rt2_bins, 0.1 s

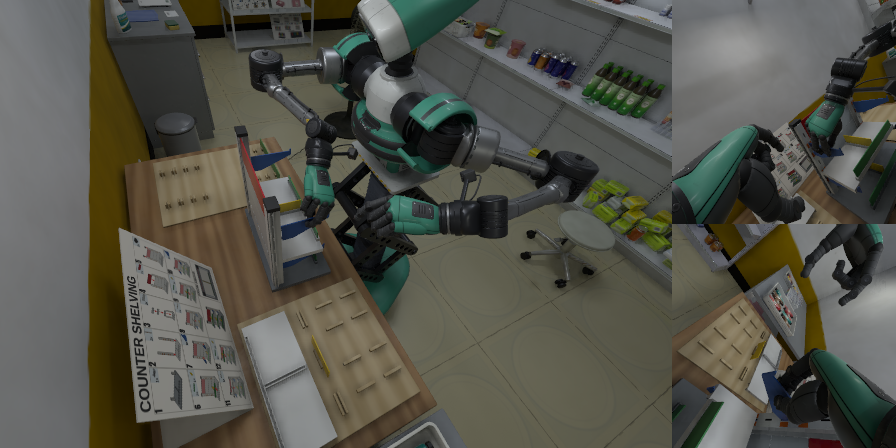R 381 205 992, 42 7 -91, 6 99 11, 0, tips 15 39 124, 23 51 125, 6 52 125, -10 43 56, -22 42 51. L 301 351 1098, 34 -40 -85, -75 43 -51, 47, tips 16 -4 123, 15 -89 124, 6 -44 74, -10 -40 66, -21 -39 60. Base. Camera 605 677 1582, -35 -56 -75, -89 44 9

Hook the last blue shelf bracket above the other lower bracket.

0 129 128 128 128 128 128 255 128 128 128 128 128 128 128 128 128 128 128 128 128 128 128 128 128 128 128 128 128 131 128 128 128 128 128 128 128 128 128 128 128 128 128 128 128 128 128 128
